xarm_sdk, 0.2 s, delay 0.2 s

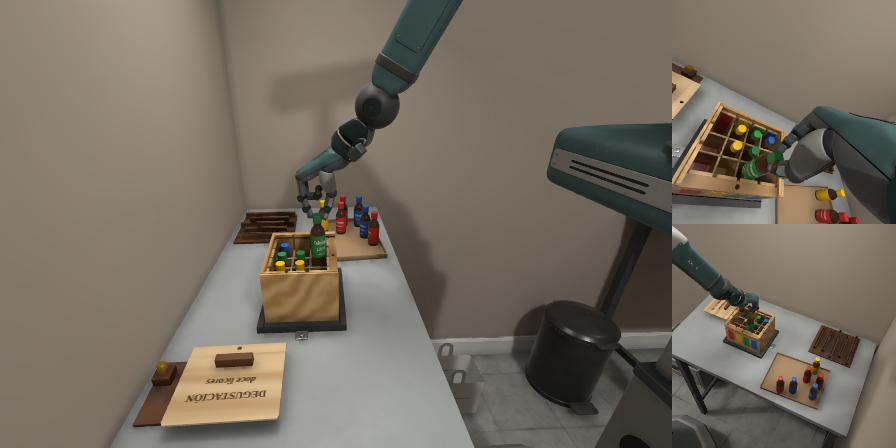R 284 544 1002, 0 0 -100, 40 92 0, 6, tips 15 31 125, 16 61 126, 7 44 69. Base. Camera -320 537 1254, 91 -5 -42, -6 -100 -1
arm.set_servo_cartesian([283.9, 544.5, 1001.6, -179.9, 0.1, 156.3])
arm.set_gripper_position(57)
arm.move_thumb(15.4, 31.1, 124.6)
arm.move_index(15.7, 60.8, 126.0)
arm.move_middle(6.7, 44.1, 69.1)
base.move(0.0, 0.0, 0.0)

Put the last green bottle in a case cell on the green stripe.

arm.set_servo_cartesian([283.8, 544.3, 973.0, -180.5, -6.2, 147.5])
arm.set_gripper_position(0)
arm.move_thumb(15.6, 36.2, 123.4)
arm.move_index(16.5, 55.5, 124.6)
arm.move_middle(6.6, 44.0, 68.9)
